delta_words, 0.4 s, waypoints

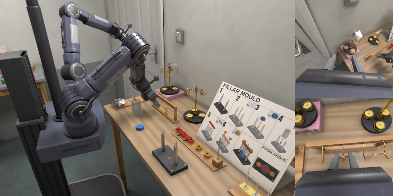R 19 634 1180, 44 87 23, 47 0 -88, 29. L -77 391 1523, 74 66 -10, -14 0 -99, 50. Camera 699, -3 45 89, 100 6 0

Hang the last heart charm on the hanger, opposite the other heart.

R left 11 up 11 near 6 tipaway 0 close 3 L right 0 tipaway 0
